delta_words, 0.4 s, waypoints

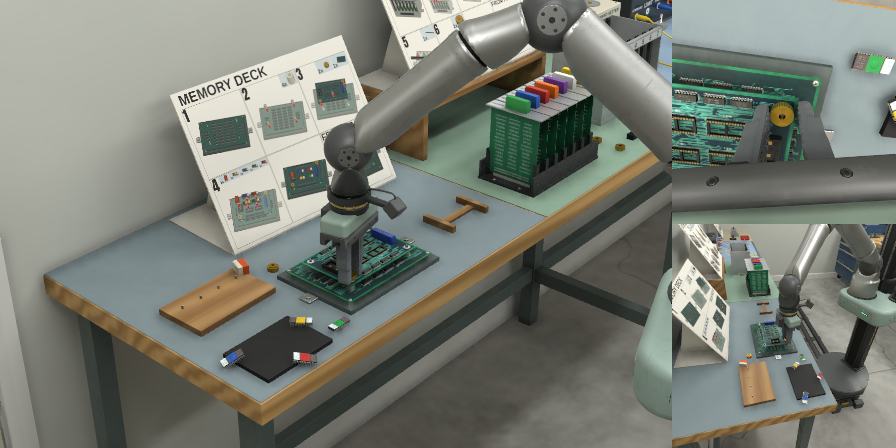R 6 955 1567, 0 100 0, -50 0 -87, 24. Base. Camera 1004, -1 48 88, 100 2 0

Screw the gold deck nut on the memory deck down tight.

R down 2 cw 6 B500500500
